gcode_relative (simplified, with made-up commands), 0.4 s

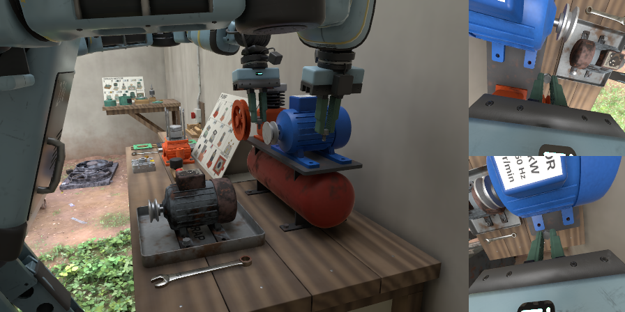R 594 -109 250, 0 17 -99, 100 -3 -1, 14. L 531 88 248, -1 -17 -98, -100 4 0, 14. Base. Camera 185 -695 378, 32 91 -26, 94 -34 -2

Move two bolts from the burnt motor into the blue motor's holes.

T1 G91 G1 X48.6 Y2.1 Z-12.0 A-0.4 B0.2 C0.1 S0.0
T2 G91 G1 X39.3 Y-7.9 Z-11.9 A0.0 B0.0 C0.0 S0.0
